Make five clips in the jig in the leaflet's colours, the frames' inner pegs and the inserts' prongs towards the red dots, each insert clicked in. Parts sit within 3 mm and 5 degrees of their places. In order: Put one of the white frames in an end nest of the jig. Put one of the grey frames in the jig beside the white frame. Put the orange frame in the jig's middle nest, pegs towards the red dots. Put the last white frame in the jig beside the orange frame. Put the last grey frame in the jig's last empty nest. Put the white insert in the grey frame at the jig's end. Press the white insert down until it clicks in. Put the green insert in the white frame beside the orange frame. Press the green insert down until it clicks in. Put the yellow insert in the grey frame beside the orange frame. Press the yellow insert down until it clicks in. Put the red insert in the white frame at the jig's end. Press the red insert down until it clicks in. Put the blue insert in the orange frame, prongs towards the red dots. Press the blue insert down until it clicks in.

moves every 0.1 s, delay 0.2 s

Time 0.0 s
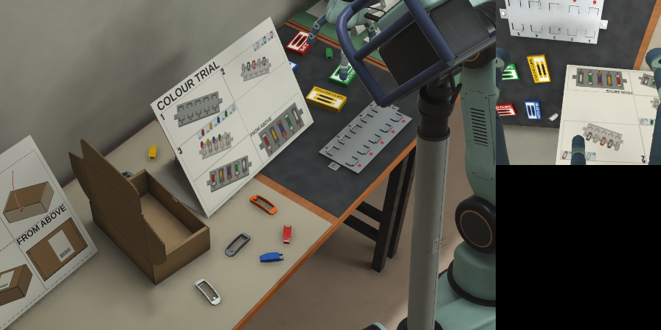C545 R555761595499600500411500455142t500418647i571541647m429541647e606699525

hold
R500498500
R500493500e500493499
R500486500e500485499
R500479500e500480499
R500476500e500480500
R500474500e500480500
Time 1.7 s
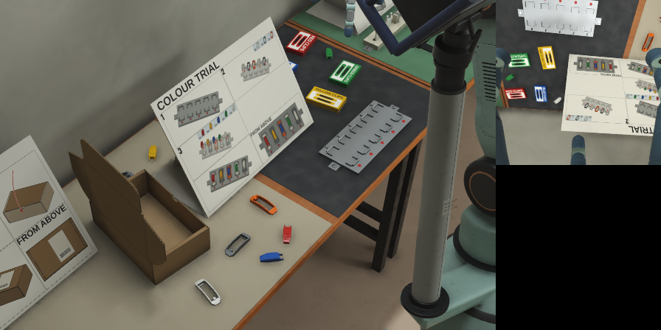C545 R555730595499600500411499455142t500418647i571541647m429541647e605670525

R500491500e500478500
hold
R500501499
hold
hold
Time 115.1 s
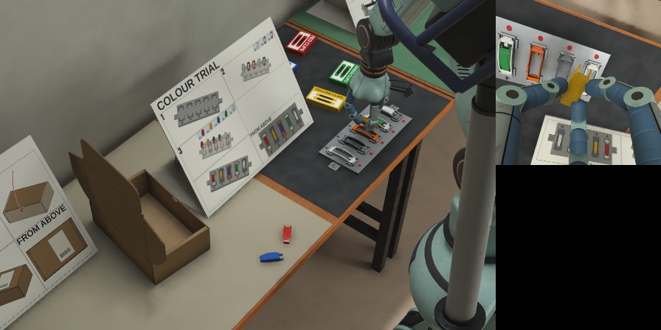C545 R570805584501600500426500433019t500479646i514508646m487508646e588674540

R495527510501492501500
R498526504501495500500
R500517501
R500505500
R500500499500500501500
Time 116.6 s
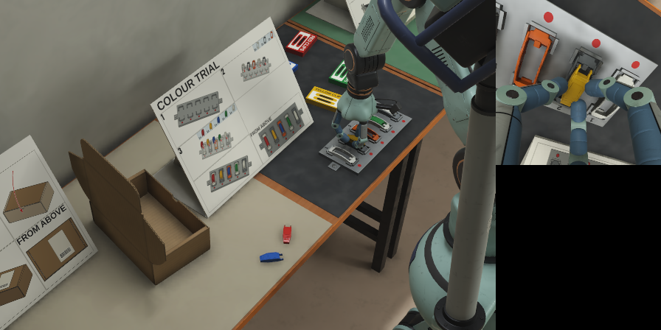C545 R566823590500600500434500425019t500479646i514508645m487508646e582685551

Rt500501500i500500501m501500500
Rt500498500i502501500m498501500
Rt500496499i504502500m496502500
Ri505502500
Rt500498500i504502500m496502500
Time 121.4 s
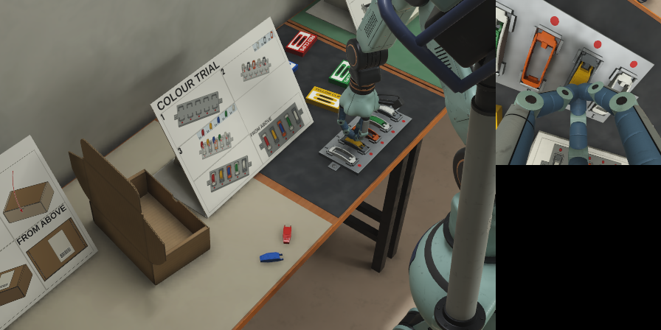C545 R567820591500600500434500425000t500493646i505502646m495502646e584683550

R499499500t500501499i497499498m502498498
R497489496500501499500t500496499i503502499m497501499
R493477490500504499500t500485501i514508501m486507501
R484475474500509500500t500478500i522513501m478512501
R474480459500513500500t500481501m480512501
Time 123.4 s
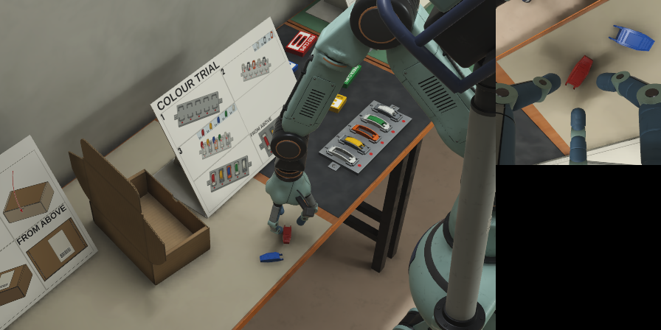C545 R523822521501600500400501508043t500470646i526515647m474515647e556680514

hold
hold
R499502499
R499504498500501500500
R498505498
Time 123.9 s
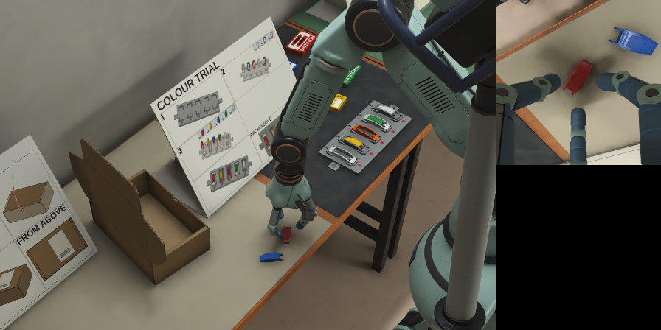C545 R523823521500600500400500508043t500470646i526515647m474515647e556681514

R498505498
R499505498
R500506499
R501506500
R500505500
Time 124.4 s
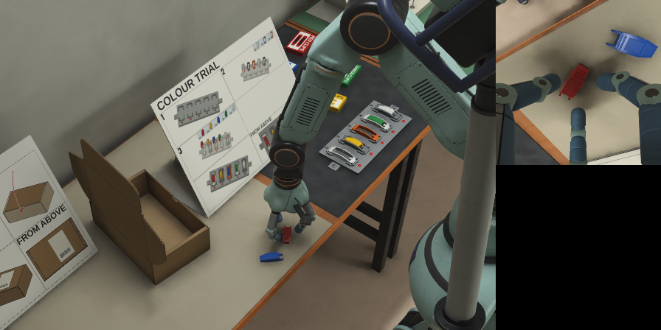C545 R522826520500600500400500509043t500470646i526515647m474515647e553683514

R500505500
R500506500
R500506500
R500506500
R500500500
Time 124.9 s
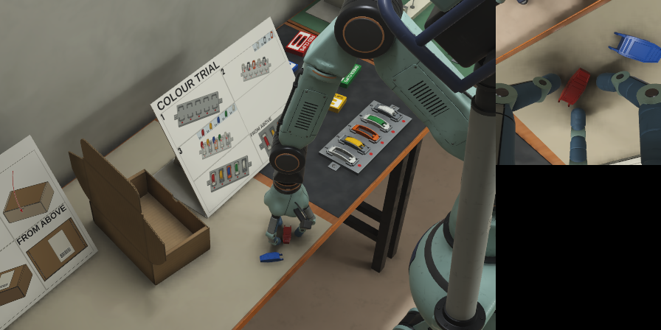C545 R522829520500600500400500509043t500470646i526515647m474514646e552685515

hold
Rm500501500
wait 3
Rt500504500i496497500m504498500
hold
Rt500504500i495497500m504497500
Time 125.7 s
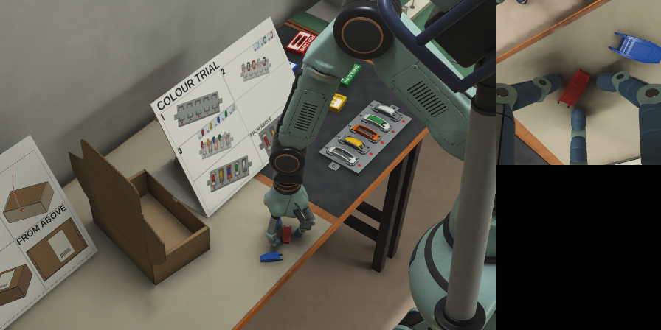C545 R522829520500600500400500509042t500471646i526515647m475515646e552685515

Rt500504500i495497500m504497500
Rt500504500i495497500m504497500
Rt500504500i495497500m504498500
Rt500504500i495497500m504498500
Rt500504500i495497500m504498500
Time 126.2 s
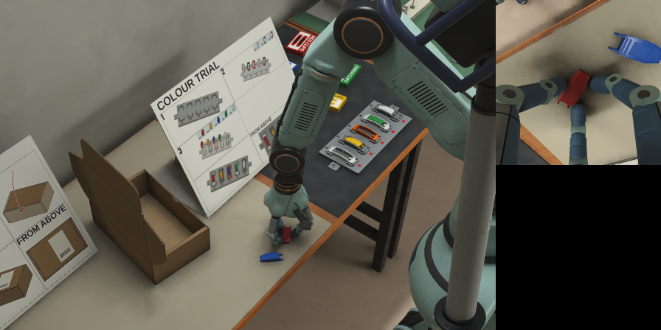C545 R522829520500600500400500509028t500478646i519511647m481511646e552685515

Rt500499500i495497499m504497500
Rt500502499i496498498m503498499
Rt500506497i493496496m506496496
Rt500507497i495497497m505496497
Rt500507498i497496499
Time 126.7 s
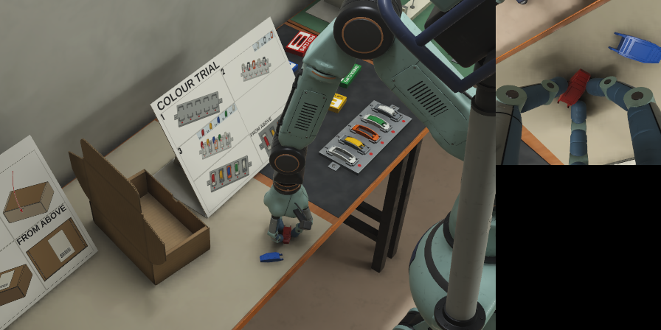C545 R522829520500600500400500509021t500479646i514509646m486509646e552685515

Ri499496499m501496499
Rt500506498i500495499
Rm500495499
hold
R500496500500501500500
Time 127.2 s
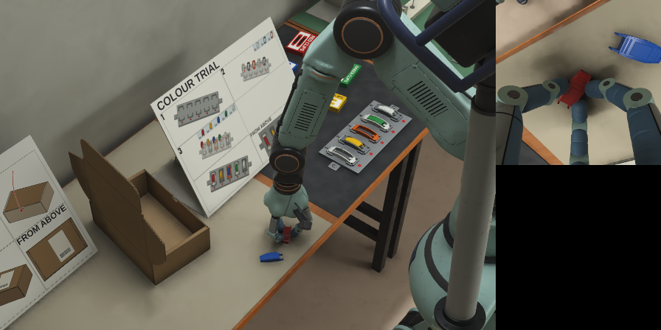C545 R522829520500600500400500509019t500480647i513509646m487509645e552685515

R501484501500502500500
R503471505500506500500
R510464515500518500500
R517465527500530500500
R522476536500537500500
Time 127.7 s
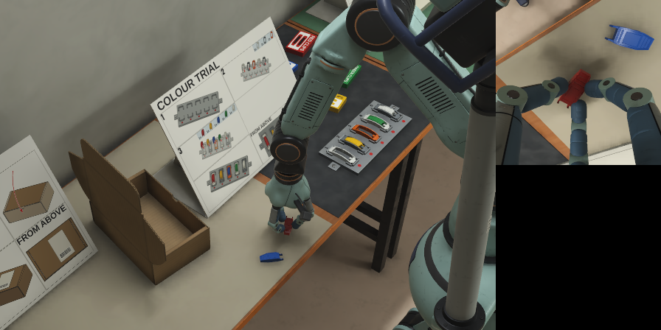C545 R523820521500600500401500517019t500479647i513509645m487508645e557680514

R525487541500540499500
R525493543500542499500
R524497542501543499500
R525498541501543499500
R525499540501543500500t500508497i500495499m499495499
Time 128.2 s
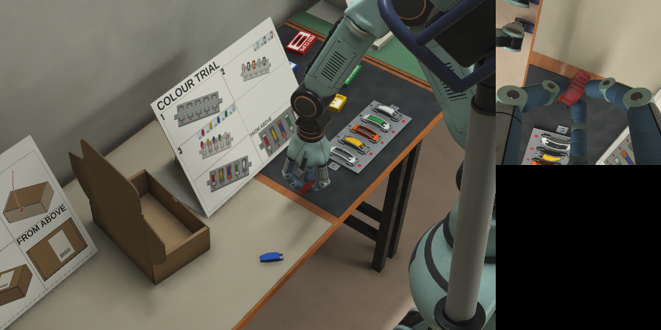C545 R537810544500600499445501583019t500479647i513508645m487508645e572672522

R525500540501543500500
R525501541500543499500
R526503543500542499500
R526506543501540500500
R526513541501536500500
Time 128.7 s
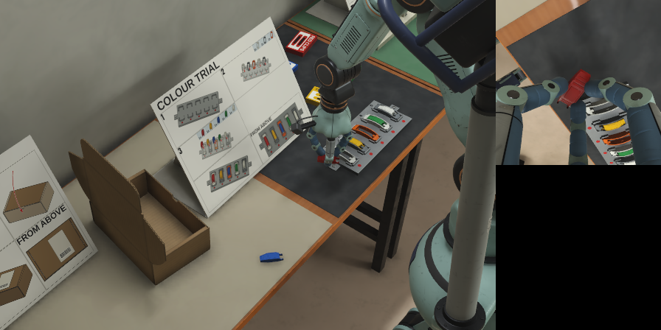C545 R551811567500600499523501597019t500479647i514508645m486508645e579674533

R523521536501530499500
R513524522501517499500
R505521509501506500500
R501512502501501500500
R500504500
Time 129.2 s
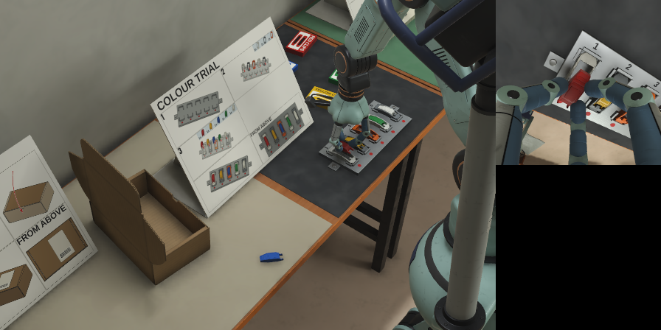C545 R560820582499600499563501578019t500479647i514508645m486508645e580682546

hold
hold
R500502500500498500500
R500504500500497500500
R500504500
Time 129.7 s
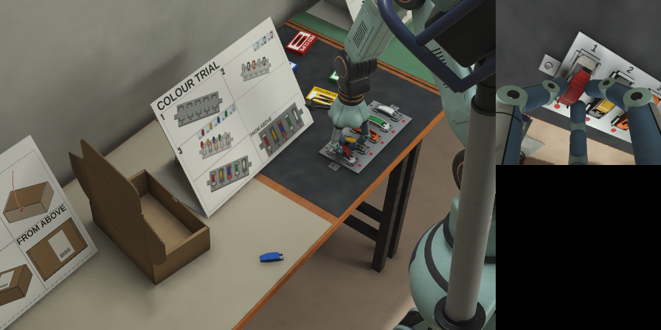C545 R560822582500600500562500579019t500479647i514508645m486508645e579683547

R500504500500499500500
hold
hold
hold
Rt500504499i500498500m501498500
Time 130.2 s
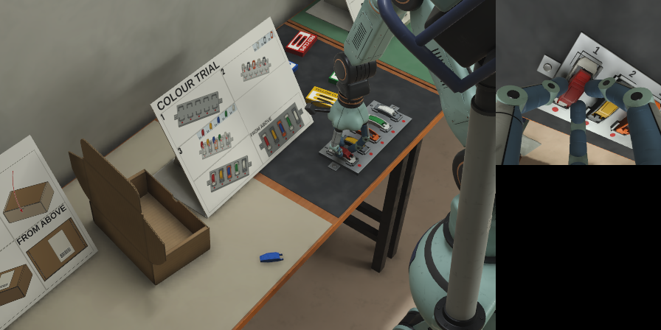C545 R560823582500600500560500580019t500479647i514508645m486508645e579684548

Rt500501500i499500500m500499500
Rt500498500i502501500m498501500
Rt500496500i504502500m496502500
Rt500496499m496502500
Ri504502500m497502500
Rt500500499i504502501m497502501
Rt500501500m497502501
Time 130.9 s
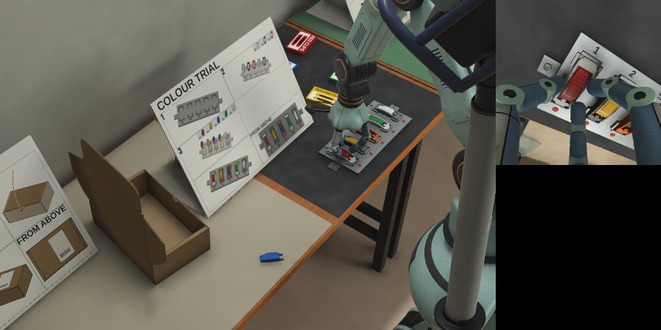C545 R560823582500600500560500580028t500474647i517511646m482510646e579684548

R500497500i503501501
R500492500
R499488498
R498488496
R499491497
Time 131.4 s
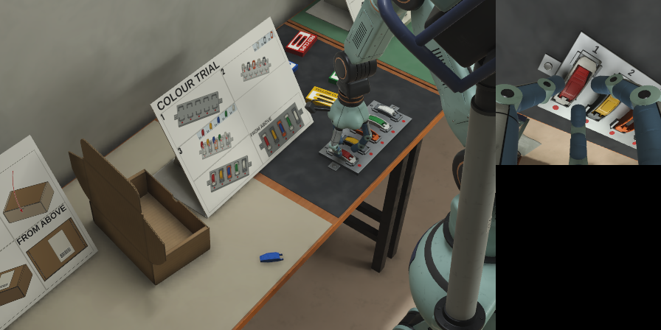C545 R560821582500600500560500580033t500475647i521512647m479512646e579682546

hold
R500500499
hold
R500500500
R500501500t500505500i495497500m504498500
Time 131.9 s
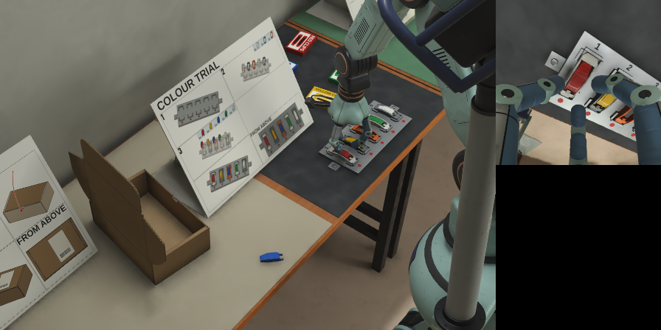C545 R560818581500600500560500580033t500475647i521512647m479512646e580680544

R500502500
R500503500t500505500i495497500m504498500
R500504500t500505500i495497500m504497500
R500504500t500505500i495497500m504498500
R500504500t500505500i495497500m504497500
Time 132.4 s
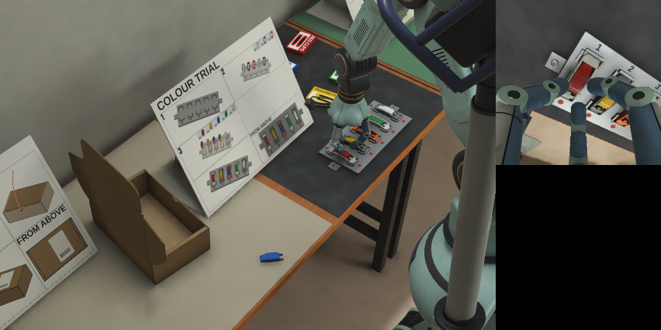C545 R560819581500600500560500580021t500481647i516509647m483510647e580681545

R500503500t500505500i495497500m504498500
R500503500t500505500i495497500m504498500
R500504500t500505500i495497500m505498500
R500504500t500505500i495497499m505497500
R500504500t500505500i495497499m505497500
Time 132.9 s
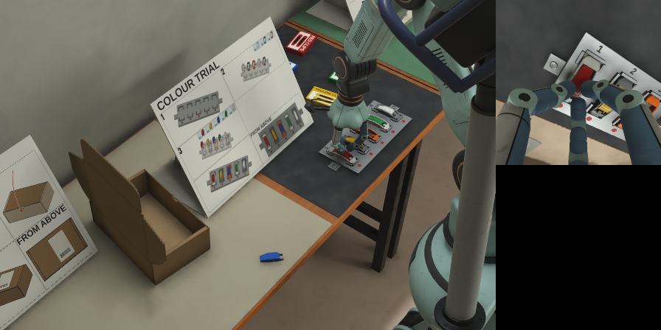C545 R560821581500600500560500580006t500489647i508505647m489506647e579682546

R500505500t500505500m505497500
R500506500t500502499i498498499m502499499
R500508500t500511494i486492491m514492491
R500510500t500526482i468481472m531482473
R500512499t500537469i458475450m541476451
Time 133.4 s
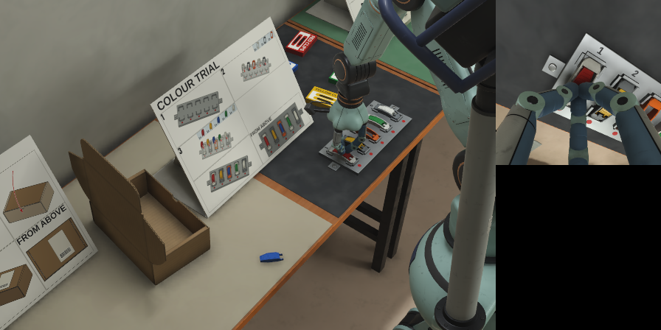C545 R560823581499600500560500580000t500493647i505504647m493504647e578683547

R500513499t500538466i457475445m542476447
R500515499i458475446
R500500500
Rt500536468
hold
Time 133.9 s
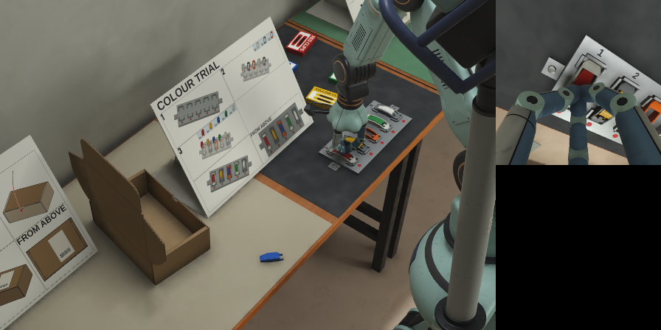C545 R560823581500600500560500580000t500495645i504504645m495503645e578683547

hold
hold
hold
R501495500t500534470i460476450m540477452
R501490499t500530476i464478460m535479461
R500492499t500524481i468481469m530481470
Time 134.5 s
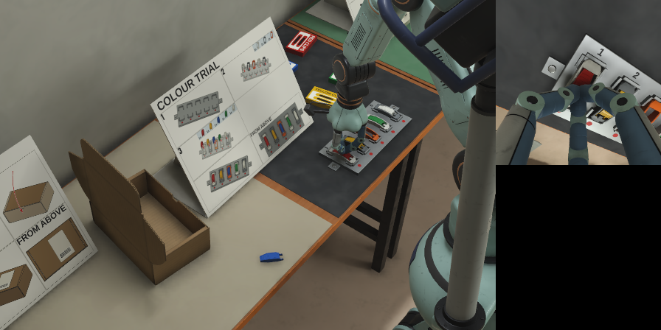C545 R560823581500600500560500580000t500495645i504504646m495503645e578683546

R500497500t500519486i474485477m524485478
Rt500513491i481490486m517489486
Rt500507495i489495493m509493493
R500498499t500503497i493498496m505496496
R498489496500499500500t500496499i500502498m498500498
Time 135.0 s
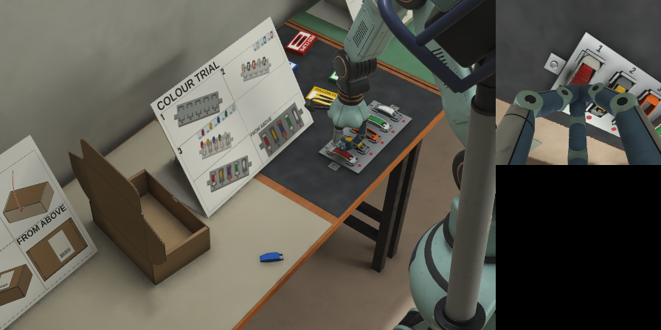C545 R560820581500600500560500580000t500494645i504503646m493503645e579681545

R494479491500497500500t500483501i514510501m486507501
R486475477500494500500t500476501i523515502m478512502
R478479463500490500500t500480501i521512502m481511502
R472486453500487499500
R470493450500485499500t500498500i505501500m497503500
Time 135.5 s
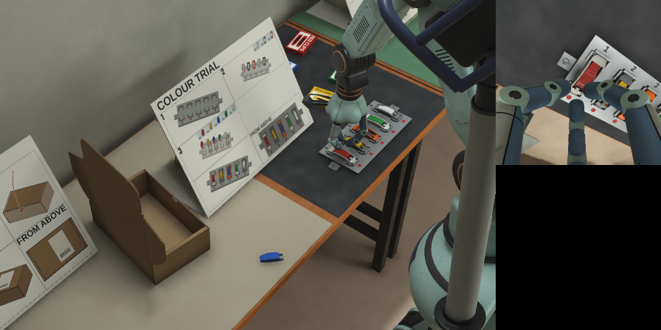C545 R556812574499600500555500584034t500473646i519514647m478510647e580674535

R469497449500484500500i501499500
R469499449499484501500m501501500
R469500448499483500500m501500500
R469501448499483500500t500501501m501500500
R469502448499483500500i499499500m501500500
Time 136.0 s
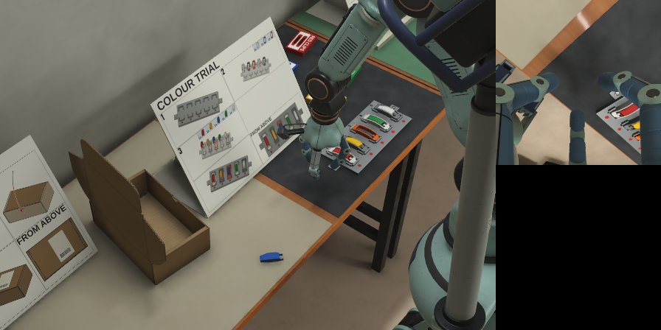C545 R539809546500600501528499596048t500468646i527517647m472515647e574671521

R470503449499483501500t500501500m501500500
R469505449499484501500m501500500
R470509450499486500500t500501500m501500500
R473519456499487500500m501500500
R479528465499490501500
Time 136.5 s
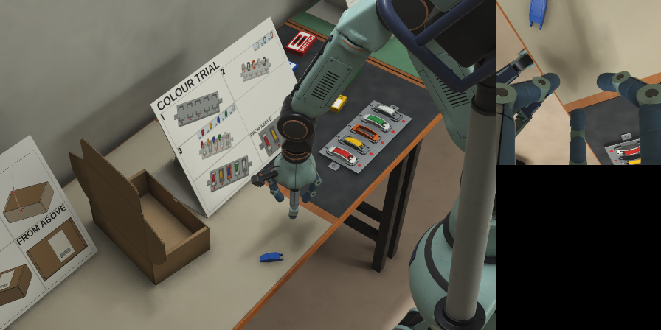C545 R523810518500600501497499600045t500469646i526516647m473515647e564673509

R487529479499495501500
R495525491
R499514498
hold
R500500500
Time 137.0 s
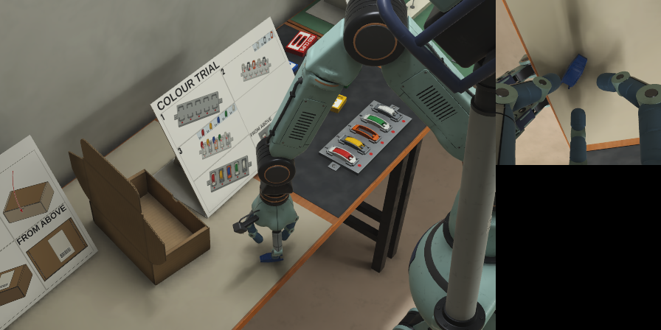C545 R515823505500600501486499599044t500470647i526516647m474515647e552682505

hold
R500501500
R499502499
R498504499
R498505498
R498505498
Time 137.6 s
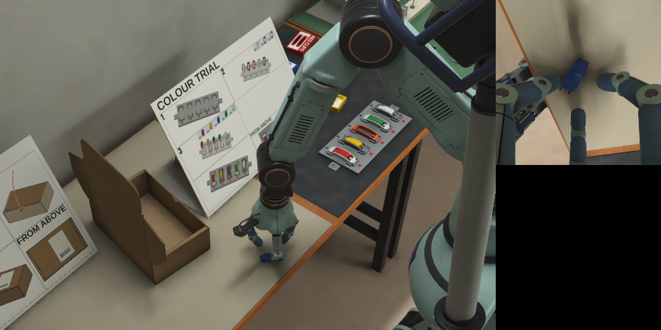C545 R515824505500600500486500599044t500470647i526516647m474515647e551683505

R499505499
R500506499
R501506500
R500505500
R500505500
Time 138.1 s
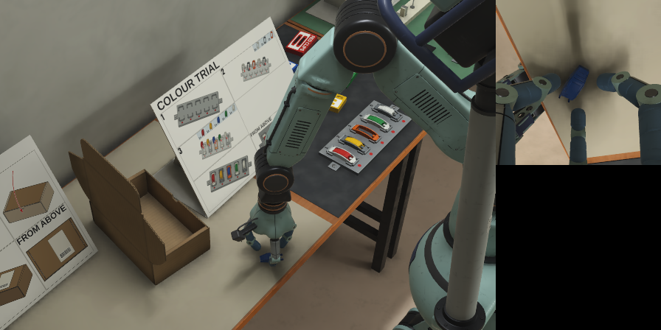C545 R514827504500600500486500599044t500470647i526516647m474515647e549685505

R500506500
R500506500
R500500500i500499500
hold
hold
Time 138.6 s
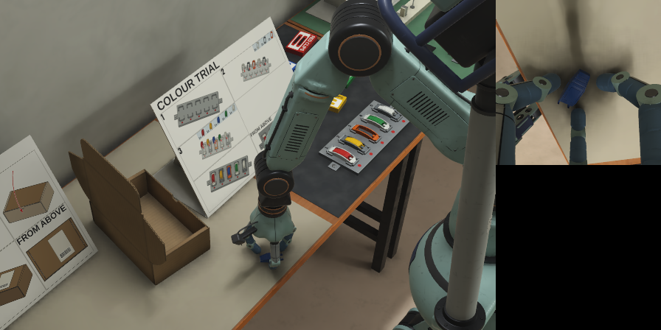C545 R514829504500600500486500599044t500470647i526515647m474515647e548686505

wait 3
Rt500503500i498499500m502499500
Rt500506500i495497500m504498500
Rm504498500
Rt500506500i495497500m504498500
Rt500505500i495497500m504497500
Rt500505500i495497500m504497500
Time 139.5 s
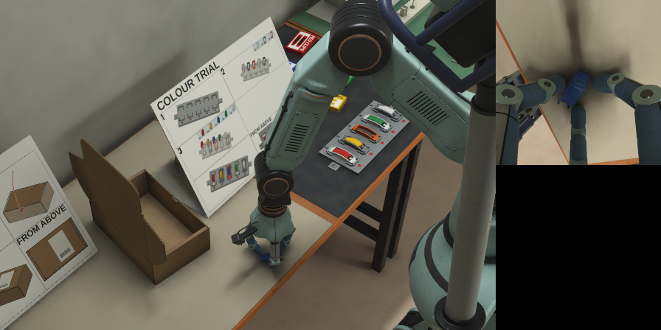C545 R514829504500600500486500599033t500476647i521512647m478513647e548686505

Rt500506500i495497500m504497500
Rt500503500i495497500m505498500
Rt500503499i497498499m503499499
Rt500506497i493496496m506496497
R501501500i492495495m505495496
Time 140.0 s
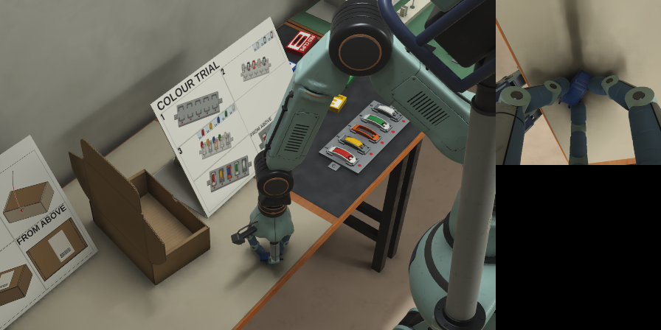C545 R514828504500600500486500599024t500480648i517510648m482511647e548686505

Rt500508497i493494496m506495497
Ri496494498m504495498
hold
hold
R500487501
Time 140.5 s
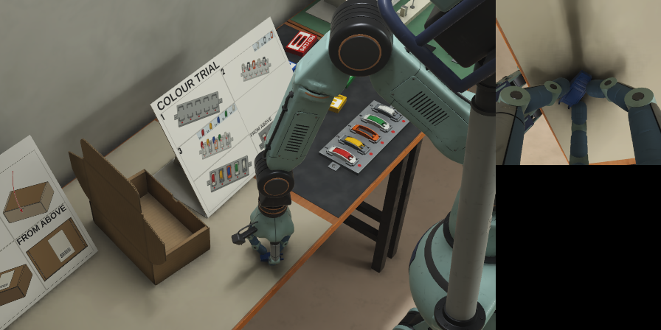C545 R514829504500600500486500599020t500481647i514510646m484510646e548686505

R502473504
R510465516500503500500
R519465529500507500500i497494498m503494499
R526472541500510499500
R530483548500511499500
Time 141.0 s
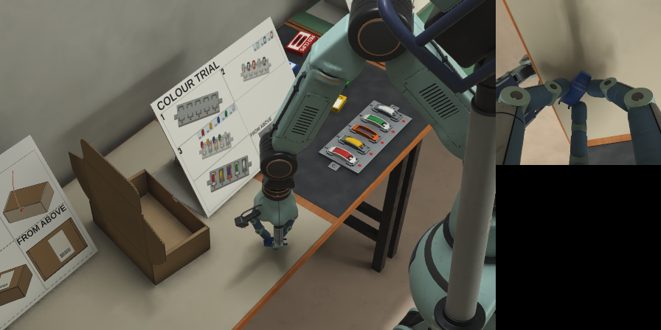C545 R519815511499600500491500600020t500481647i514510646m484510646e560676508

R532490552500512500500
R533493552500513500500
R534496553501514499500
R534498553501514499500i498494498m502495497
R533498553501514499500
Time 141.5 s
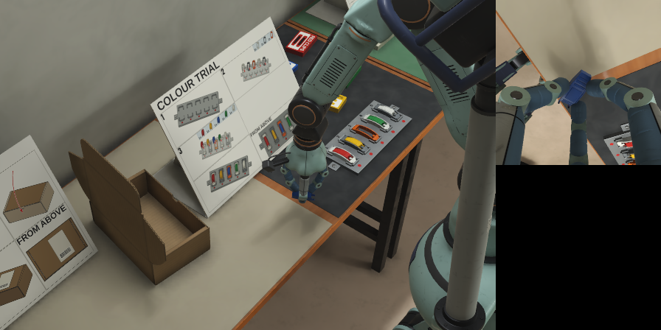C545 R536809538500600500514500599020t500481647i515510646m484510647e573670519

R533499554501515499500
R534500554500515499500
R534501554500515500500
R534502553501514500500
R534502553501513499500
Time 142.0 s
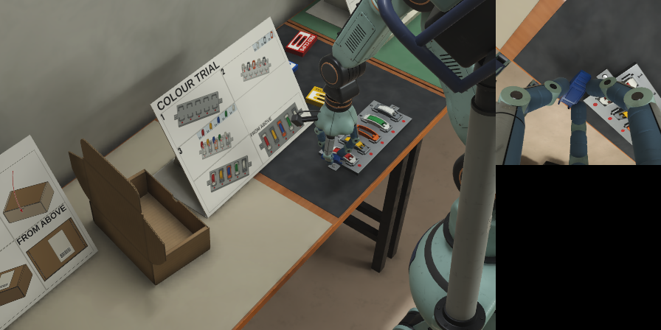C545 R554808567499600499540501592021t500481647i515509646m484510645e581672532

R533504553501512499500
R532508553501511499500
R531516549501510499500
R526524541501508499500t500509496m501495499
R517526527
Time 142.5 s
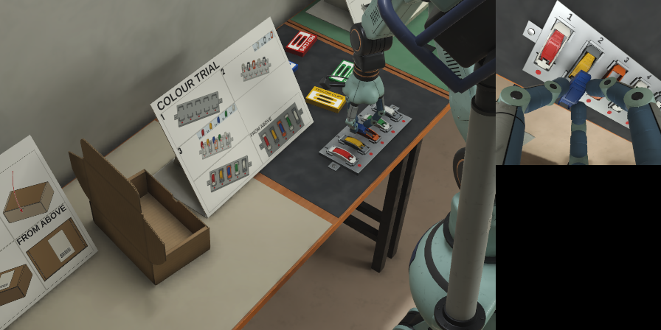C545 R572812595500600499559501581021t500481647i515509646m484510645e588679548

R508524512501501500500
R502515503
hold
hold
hold
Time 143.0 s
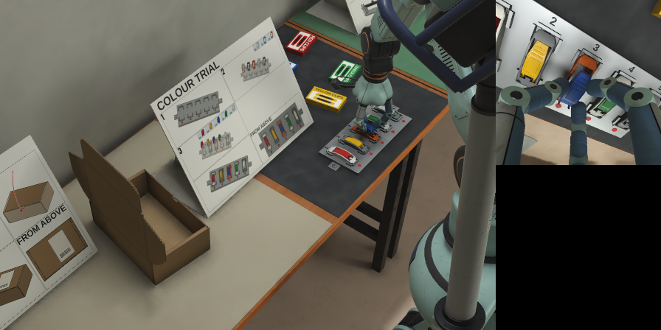C545 R576821602500600500562500578021t500481647i515509646m484510646e589687556

R500502501500499500500
R500504500500497500500
R499505500
R499505500
R500503500
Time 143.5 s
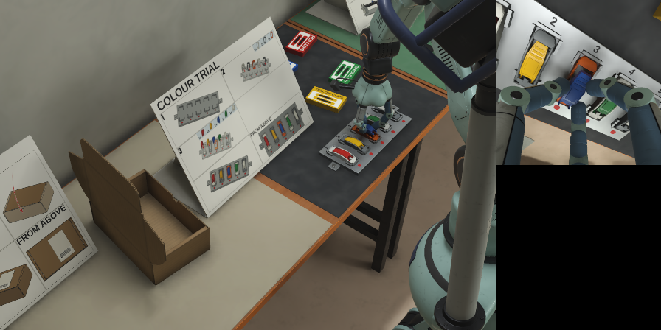C545 R576823602500600500560500580021t500481647i515509646m484510646e588687557

hold
hold
Rt500504498i499497499m501497499
Rt500499500i499500500m501500500
Rt500498500i502501500m498501500
Rt500497500i504502500m496502500
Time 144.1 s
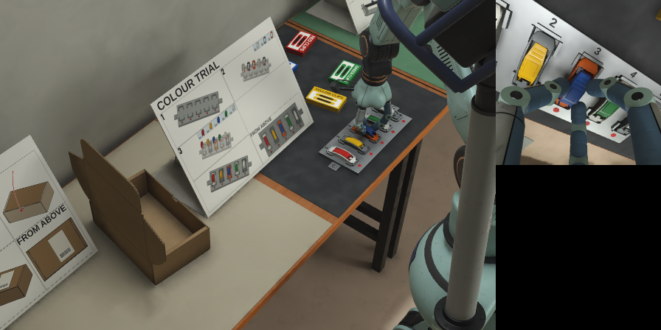C545 R576823602500600500560500580021t500480647i515509646m484510646e588688557

Rt500495499i506503500m494503500
Ri505502500
Rt500498500m498501501
hold
R500497500t500501500
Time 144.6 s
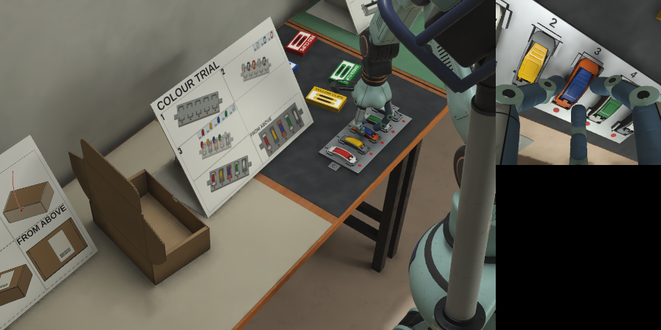C545 R576823602500600500560500580033t500474647i520512646m479513646e588688557

R500491500
R500488499
R500488497
R500491497
hold
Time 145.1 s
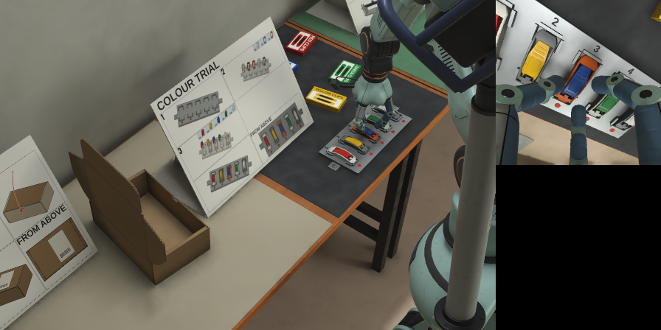C545 R576820602500600500560500580033t500475647i521512646m479513647e589685555

hold
hold
R499501500t500505500i497498500m504497500
R499502500
R500503501t500505500i497498500m505497500
R500504501t500505500i496498500m505497500
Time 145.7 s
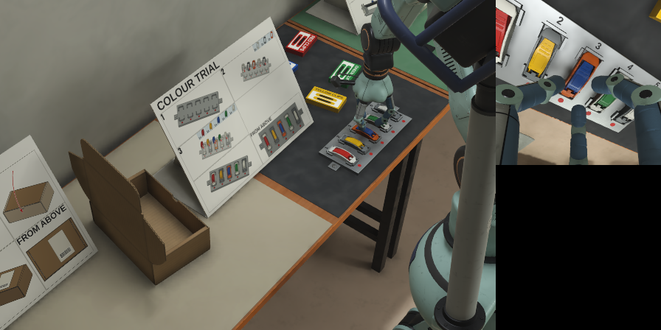C545 R576818601500600500560500580029t500478647i520512646m480511647e589685554

R500504500t500505500i496498500m505497500
R500504500t500505500i496498500m505497500
R500504500t500505500i496498500m505497500
R500504500t500505500i496498500m505497500
R500504500t500505500i496497501m505497500
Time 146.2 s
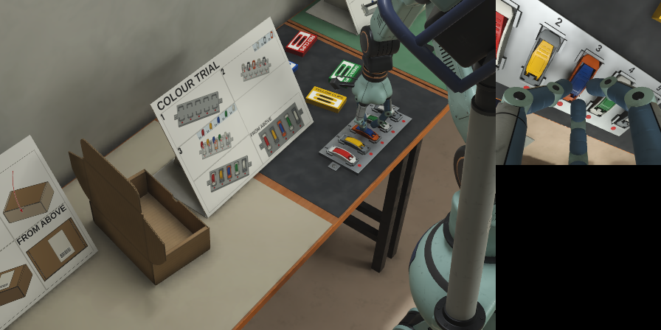C545 R576820602500600500560500580015t500485647i515509646m487507647e588686555

R500504500t500505499i496497500m505497499
R500504500t500505500i496497500m505497500
R500505500t500505500i495497500m504498500
R500505500i495497500
R500508500t500502499m502499499
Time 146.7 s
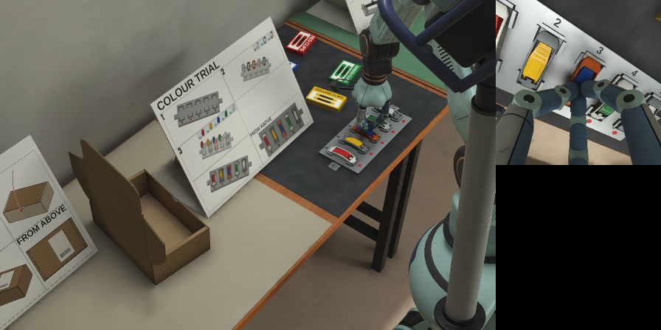C545 R576822602500600500560500580001t500492647i509505647m494504647e588687556

R500510500t500518489i479488485m522487484
R500513500t500532476i465480464m537478463
R500515500t500540464i458476445m544474443
R500515500t500538466i459476447m543475445
R500500501
